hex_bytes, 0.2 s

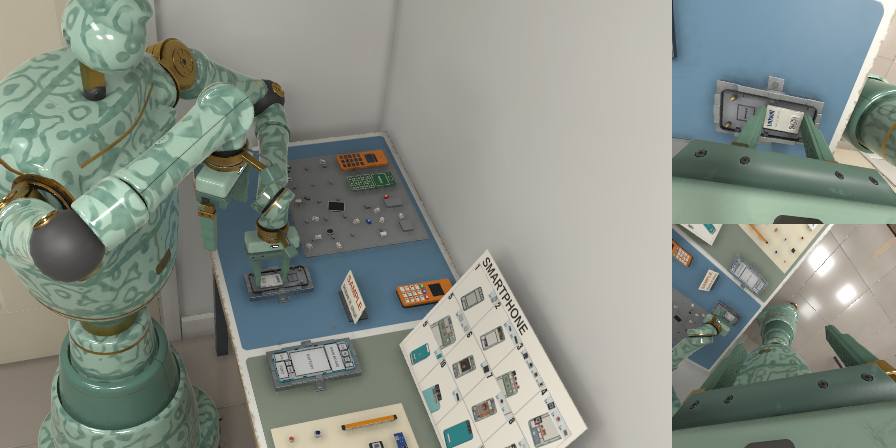R -105 955 998, -1 100 0, -31 0 -95, 110. L -42 1430 1310, 0 99 -13, -96 -3 -26, 49. Base. Camera 1465, 5 69 72, 100 -7 0

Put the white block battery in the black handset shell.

8008008008008008000007EA80C8038217F8805A8C800800800
